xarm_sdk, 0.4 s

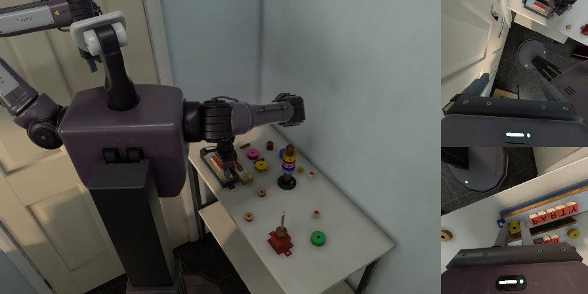R 368 -235 52, 0 0 -100, 97 25 0, 24. L 323 139 584, 0 0 -100, -70 -71 0, 110. Base. Camera -707 -281 1227, 72 4 -69, 1 -100 -5
right.set_servo_cartesian([368.3, -235.5, 52.2, -179.9, 0.2, 104.7])
right.set_gripper_position(183)
left.set_servo_cartesian([322.7, 139.2, 584.5, 179.9, 0.2, -44.7])
left.set_gripper_position(850)
base.move(0.0, 0.0, 0.0)

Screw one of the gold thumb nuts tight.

right.set_servo_cartesian([367.9, -235.9, 52.4, -180.0, 0.0, 69.9])
right.set_gripper_position(3)
left.set_servo_cartesian([322.8, 139.2, 584.5, 179.9, 0.2, -44.7])
